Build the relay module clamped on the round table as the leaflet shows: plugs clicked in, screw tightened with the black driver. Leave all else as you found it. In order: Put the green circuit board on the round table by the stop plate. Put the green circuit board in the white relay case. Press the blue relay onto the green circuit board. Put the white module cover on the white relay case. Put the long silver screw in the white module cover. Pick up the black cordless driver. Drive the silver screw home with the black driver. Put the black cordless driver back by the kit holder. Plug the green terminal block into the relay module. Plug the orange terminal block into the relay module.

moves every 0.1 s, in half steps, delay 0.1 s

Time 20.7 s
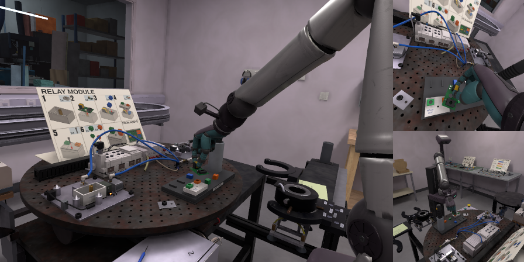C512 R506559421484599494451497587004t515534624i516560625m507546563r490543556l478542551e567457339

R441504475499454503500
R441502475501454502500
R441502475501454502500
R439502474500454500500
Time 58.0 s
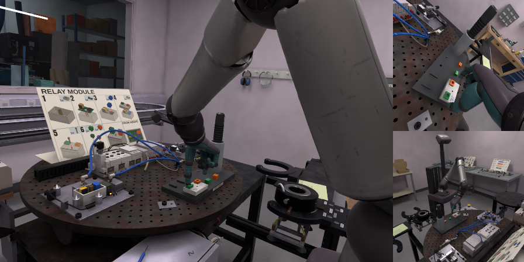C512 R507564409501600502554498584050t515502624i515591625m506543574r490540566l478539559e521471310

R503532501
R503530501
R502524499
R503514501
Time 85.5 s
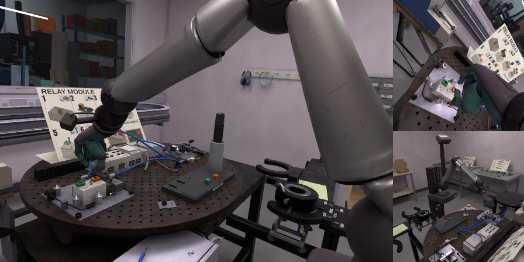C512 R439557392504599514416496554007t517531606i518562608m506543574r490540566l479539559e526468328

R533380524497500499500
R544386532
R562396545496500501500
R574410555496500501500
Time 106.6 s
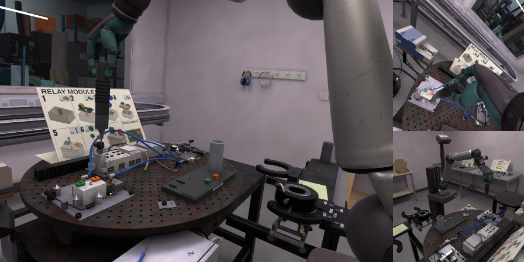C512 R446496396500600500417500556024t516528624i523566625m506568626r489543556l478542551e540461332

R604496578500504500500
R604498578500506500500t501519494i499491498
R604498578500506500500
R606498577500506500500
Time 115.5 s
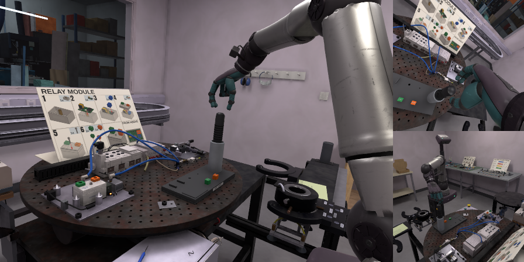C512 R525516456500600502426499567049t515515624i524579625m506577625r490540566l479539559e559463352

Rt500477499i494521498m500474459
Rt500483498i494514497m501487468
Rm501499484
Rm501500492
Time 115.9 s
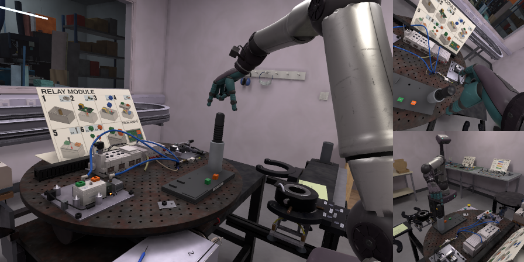C512 R525516456500600502426499567069t515490624i517604625m505544583r490540566l479539559e559463352

hold
hold
R500500496t500502501i500499501m500499499
R498502484502498499500t500517502i500489502
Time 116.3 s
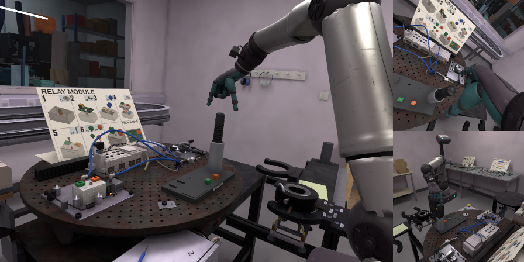C512 R525516456500600502426499567072t515488623i515605624m506544575r490540566l479539559e559463352

R494504468504496499500i500488501
R485506437507492497500t500513500i500486500
R477512410509488496500t500509499i500489500
R472522387511484496500t500511499i500487500
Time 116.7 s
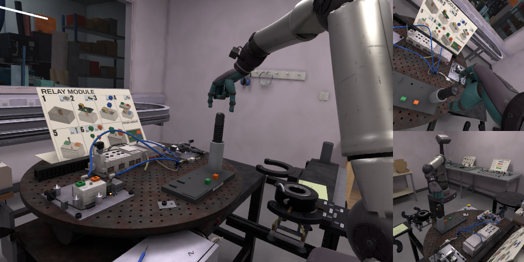C512 R524517452501600504424498566048t515504625i515591625m506543574r490540566l479539559e559461347

R470534381512482493500t500514500i500487500
R474558392512484493500t500512500i500488500
R479582412509488495500t500509500i500488500
R486604441505492496500t500508500i500490500
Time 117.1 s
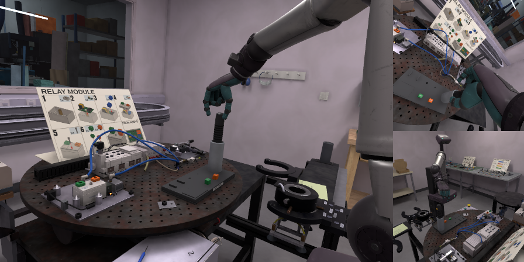C512 R519523433503599511418496558026t515518624i515575625m506543574r490540566l479539559e564455331

R494616466t500507500i500495500
R497622486t500502500i500497500
R500624496t500503500
R502620499t500502499i500495499m500500499r500500499
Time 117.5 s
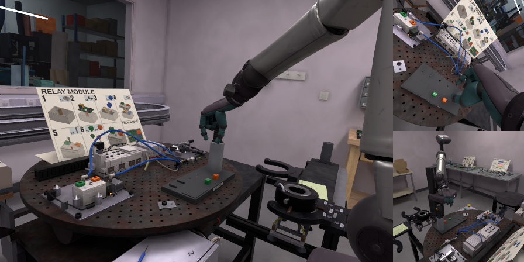C512 R517542425504599514416496555014t515526624i515567625m506543574r490540566l479539559e564455330

R504610499t500502500i500499500m500501500r501500500
R504586499t500503499i500496499m500500499r500500499
R503560497t500498500i500501500m500500501r500500501
R501532497t500500501
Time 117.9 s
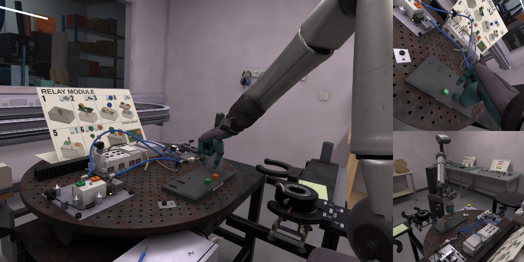C512 R517562425505599513416497555010t515529624i515564625m506544574r490540566l479539559e562458340

hold
hold
hold
hold
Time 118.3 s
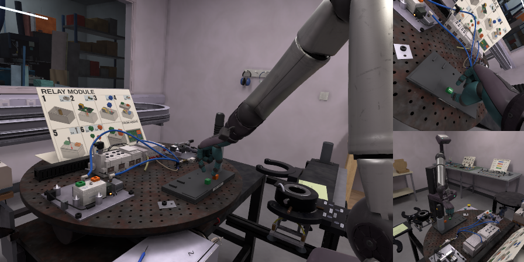C512 R517566425505599513416496555011t515528625i515565625m507543574r490540566l479539559e562459342

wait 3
R502506499
R502516499502498499500
R502526499
R502528499e497508520
R502526499e496508519
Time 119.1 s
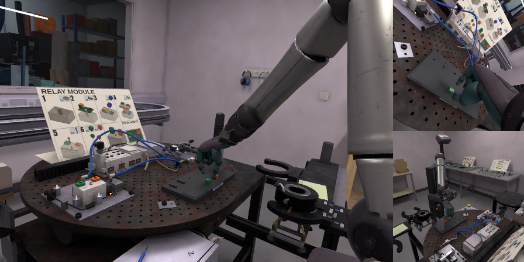C512 R517568425505599514416496554011t515528625i515565625m507543574r490540566l479539559e562459344

R501524497
hold
R502506499
hold
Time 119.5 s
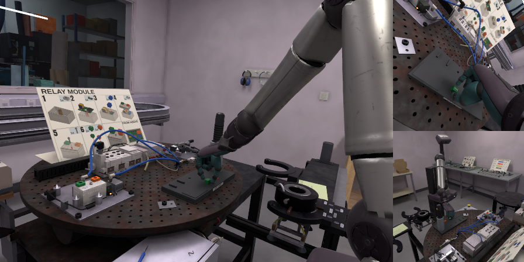C512 R517573425505599514416496554011t515528625i515565625m507543574r490540566l479539559e562460347

hold
hold
Rt500507499i500497500
hold
Rt500506500i500496501
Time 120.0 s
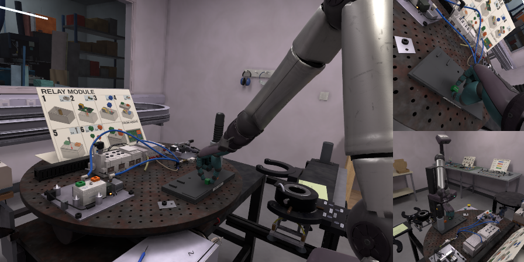C512 R517573425505599514416496554007t515532624i515563625m507543574r490540566l479539559e562460347

Rt500504500i500496500
Rt500498500i501495500
Rt500502499
Rt500507498i501494498m500500497r500500498l500500499
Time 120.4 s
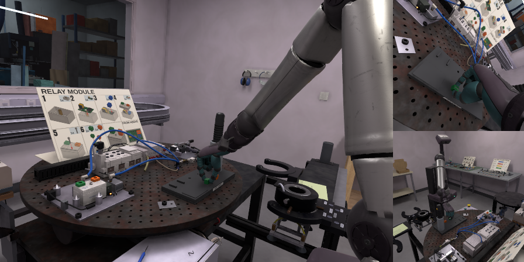C512 R517573425505599514416496554004t515533625i516560626m507543574r490540566l479539559e562460347

Rr500500497l501500497
Rt501509498m500500497r500500497
Rt501507498m500500497r500500497l501500497
Ri501494498m500500497r500500497
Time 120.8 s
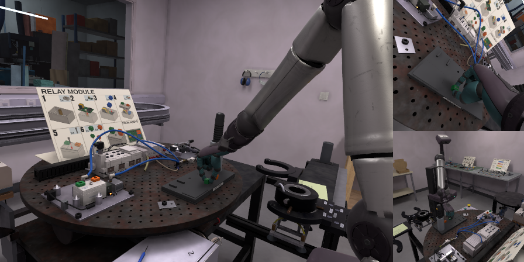C512 R517573425505599514416496554002t515535624i516560625m507544571r490540563l479539557e562460347

Rm500500497l500501498
hold
Rm500500498r500501498
Rt501508498i501492498m500500498l500501499
R501488497t501511497i501490497m500500497r500501498l500501498
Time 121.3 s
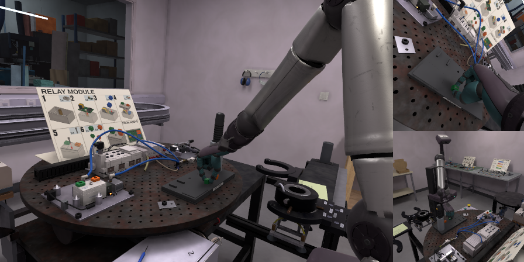C512 R517573425505599514416496554002t515535624i516560625m507544567r490540560l479540554e562460347

R499472498r500501498
R494446496m500501497r500501498l500501498
R486424492r500501498
R466418483
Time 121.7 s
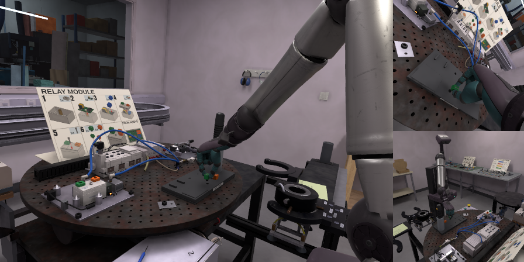C512 R516567425505599514416496554002t515535624i516560625m507545564r490542558l478541552e561459344

R440424471
R415446462t502511497m500500499r499501499
R399466455
R389482450
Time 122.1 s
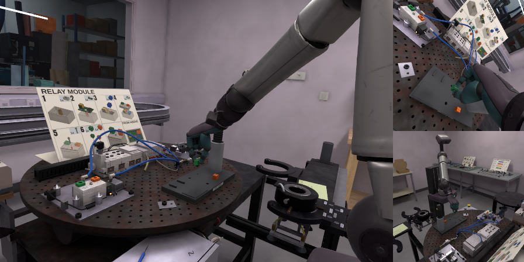C512 R505555420505599514416496554002t515535624i516560625m507545563r490542556l478542551e560457334

R386488447
R386492447
R387492449
R387492449
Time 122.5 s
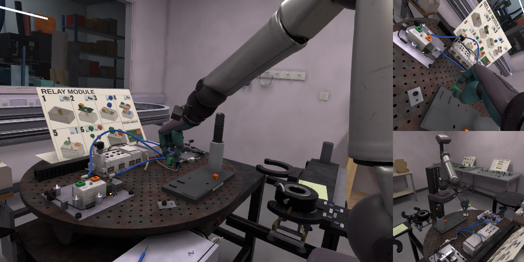C512 R485554411505599514416497554002t516536625i516560625m507545563r490543556l478542551e553457331

R387490449
R386492447
R386492447501502502500
R386492447
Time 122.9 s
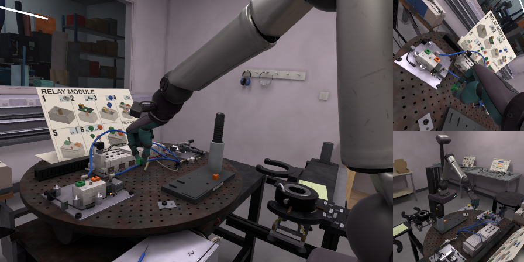C512 R465552402505599514416497554002t516536625i516560625m507545563r490543556l478542551e543460328

R387490449
R387492449
R392496451
R410516459
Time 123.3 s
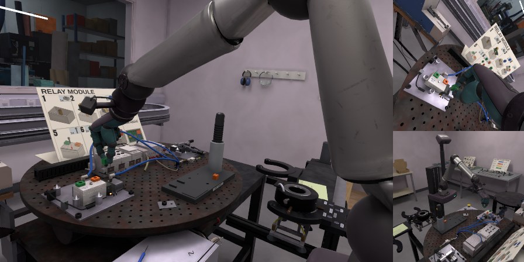C512 R444551393505599514416496555002t516536625i516560625m507545563r490543556l478542551e531464323

R432536468
R461544483
R484538491
R497522497
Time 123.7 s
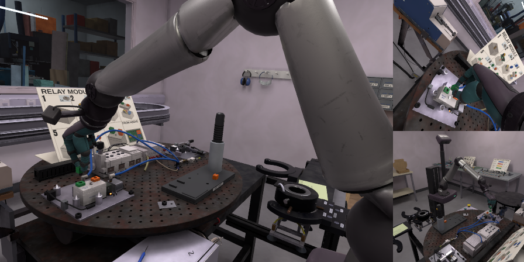C512 R433557388505599514416496555002t516536625i516560625m507545563r490543556l478542551e521470320

R502510499
hold
hold
Rt500510496
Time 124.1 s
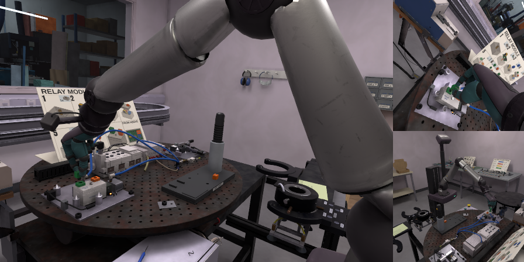C512 R432559388505599514416496555002t516536625i516560625m507545563r490543556l478542551e520471320

hold
hold
R503498503
hold
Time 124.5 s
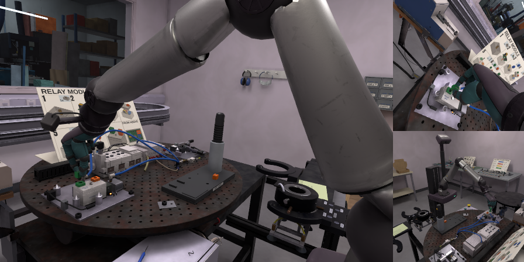C512 R432559388505599514416496555002t515535624i516560625m507545563r490543556l478542551e520471320

R503498503
hold
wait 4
R504500499501502504500t502516495i503485495m500500501
R506504498502504506500t502520493i503481493
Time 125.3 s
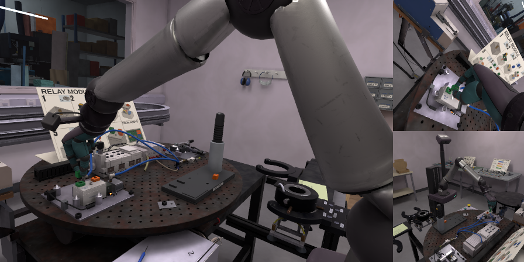C512 R433559388504599514416496555002t515535624i516560625m507545563r490543556l478542551e520471320

R507506495505504509500
R507508497506506511500i503480492
R507510497505504509500m500500499
R506510498
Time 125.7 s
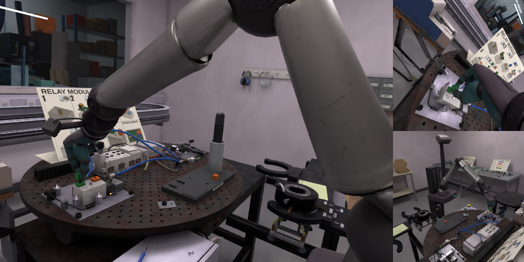C512 R433560388500599517418490557001t515536624i515560625m507545563r490543556l478542551e520471318

R502510499
R502508499
R503506501
hold
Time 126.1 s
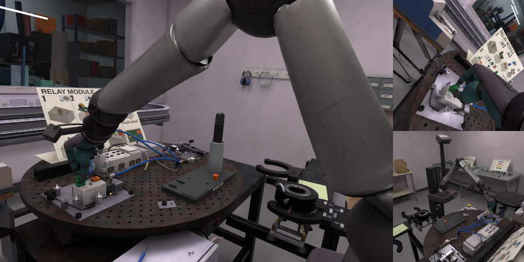C512 R433562388499598518419488557001t515536624i516559625m507545562r490543556l478542551e519471317

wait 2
R503502501
R502508499
R502512499
R502516499
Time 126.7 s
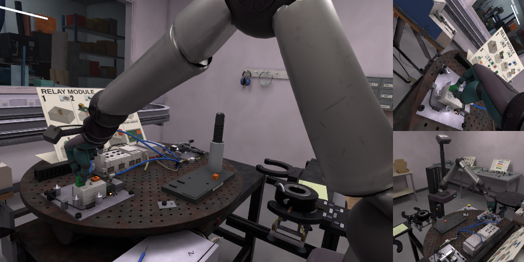C512 R433563388499598518419488557001t515536624i516559625m507545562r490543556l478542551e519472317

R504520500
R504522500
hold
hold
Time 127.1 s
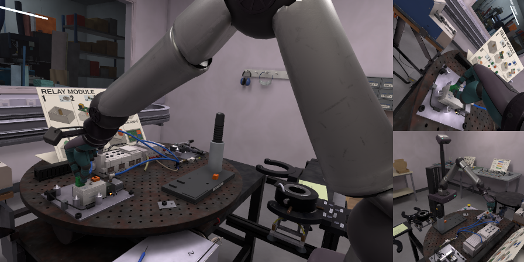C512 R433563388498598519419487557001t515536624i516559625m507545562r490543556l478542551e518472317

R504510500
R503502501
R503496501
R503492501
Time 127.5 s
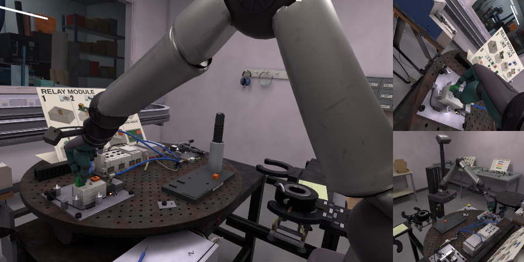C512 R433563388498598518419488557001t515536624i516559625m507545562r490543556l478542551e519472317

R504492500
R504492500
hold
hold
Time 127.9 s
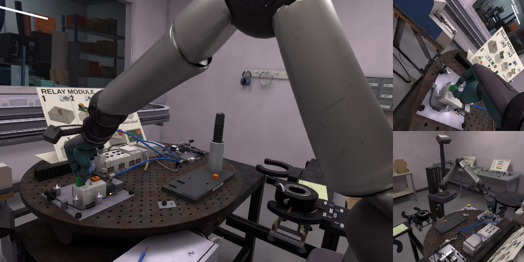C512 R433562388499598518419489557001t515536624i516559625m507545562r490543556l478542551e519471317

Rt501510497i501490497
Rt499500500i500499500
Rt500498500i500502500
Rt500496500i500504500
Rt500494499i499505499m500500502r500499502l500499501
Rt500495500m500499507r500499504l500500503
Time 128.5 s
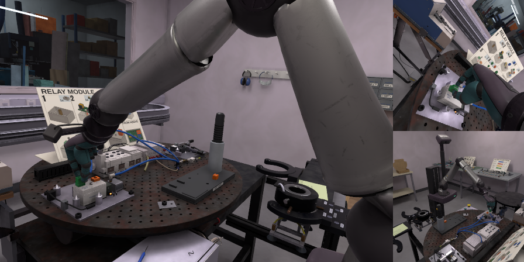C512 R433562388499598518419488557005t515533624i516562626m507545562r490543556l478542551e519471317

Ri500502500m500499505r500499503l501498505
Rm500498505r500499506l500499503
Ri500499500m499498504l501498503
Rr500499505l501499503
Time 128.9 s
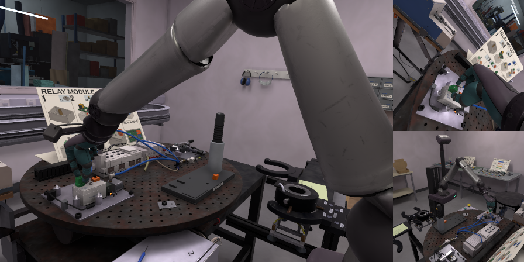C512 R433562388499598518419488557011t515528624i515566625m507543568r490541561l478540556e519471317

Rm500500502r500500502
Rm500501502r500500502l500500502
hold
Rl500500501
R503492501m500501502
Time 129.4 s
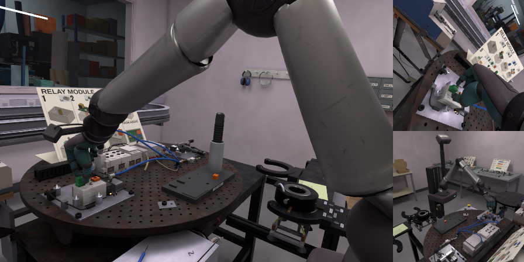C512 R433562388499598518419489557011t515528624i515566625m506542573r490540566l478539559e519471317

R503480501
R511460507
R529442515
R559444531
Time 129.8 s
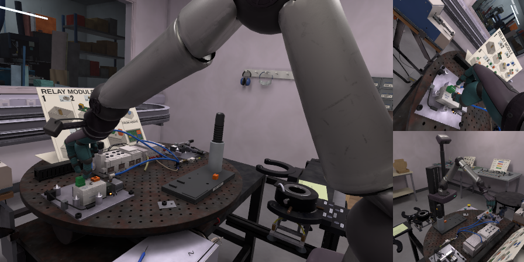C512 R434558388499598518419489557011t515528624i515566625m506543574r490540566l478539559e521470317

R588466546499500498500
R607488558497498497500
R616500563
R620502564
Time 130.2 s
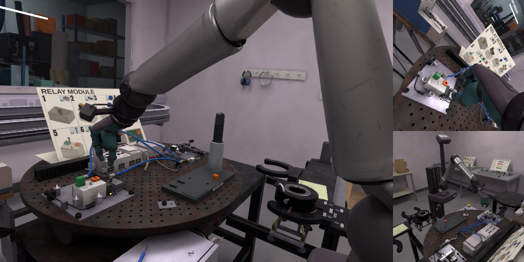C512 R449553396500598517418490557011t515528624i515566625m506543574r490540566l478539559e531464321

R620504564499498498500
R620504562499498496500e565482537
R620504564
R620502562497500497500
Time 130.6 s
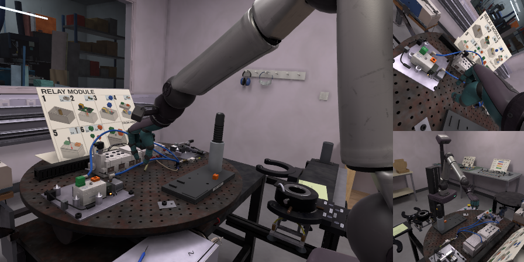C512 R470553407501599517418491556011t515528624i515566625m506543574r490540566l478539559e544459329

R620502564
R618504562497498497500
R618504562
R620504562499498496500
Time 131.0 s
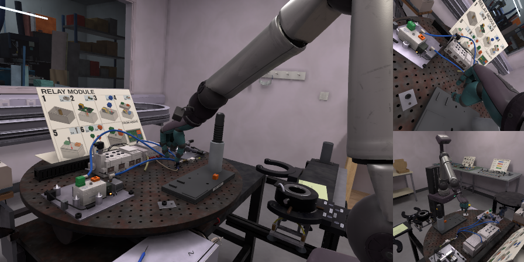C512 R490554418502599515417493556011t515528624i515566625m506543574r490540566l478539559e555458335

R620502562499498496500
R620504562
R615508561
R601524552497498499500
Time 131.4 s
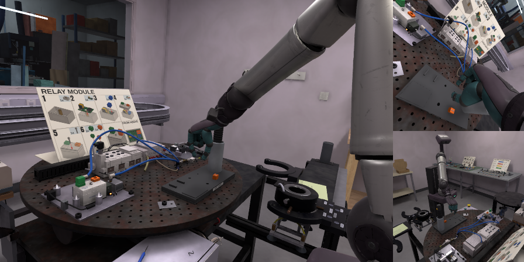C512 R511555429504599514417495555011t515528624i515566625m506543574r490540566l478539559e562458339

R577544539
R550556526499500498500
R526552512
R512536504
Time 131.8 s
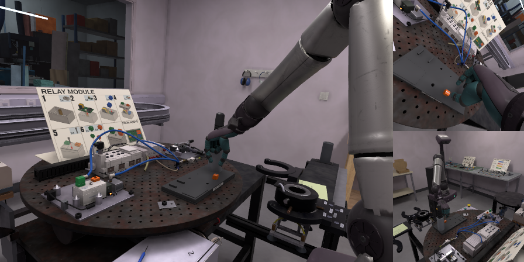C512 R523562436504599513416496554011t515528624i515566625m506543574r490540566l478539559e565460347

R504518499
hold
hold
hold
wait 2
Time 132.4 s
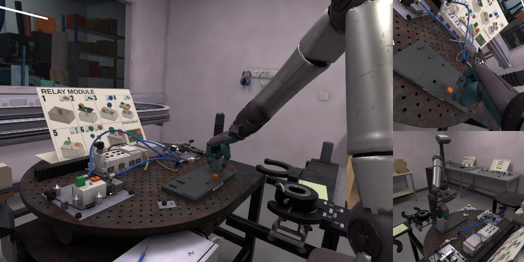C512 R524566436505599513416497555011t515528624i515566625m506543574r490540566l478539559e566461350

R499498496
hold
hold
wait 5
R502508499
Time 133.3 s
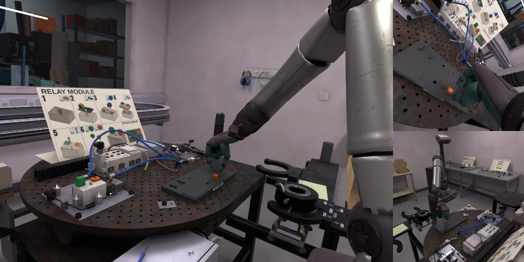C512 R524566436505599513416497555011t515528624i515566625m506543574r490540566l478539559e566461350

R502518499
R500526500500498500500
R500530500
R502528499
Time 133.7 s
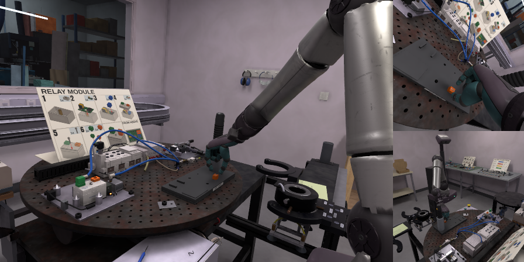C512 R524569436505599513416497554011t515528624i515566625m506543574r490540566l478539559e566462351

R502524499
hold
hold
R501500497
